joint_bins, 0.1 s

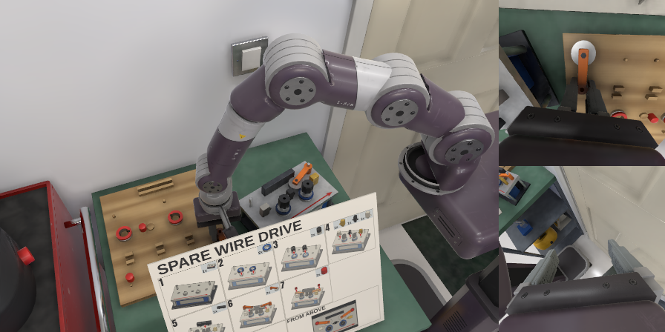R joints 52 -5 51 120 54 49 26, 271 -234 188, 32 59 -74, 82 -56 -9, 94. L joints 71 56 6 95 0 23 -80, 196 592 33, 0 -1 -100, 16 99 -1, 19. Torso joints 819. Base. Camera -293 706 884, 59 -23 -77, -36 -93 0

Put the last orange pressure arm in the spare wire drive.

128 128 128 128 128 128 128 255 128 124 128 130 128 130 128 1 128 128 128 128
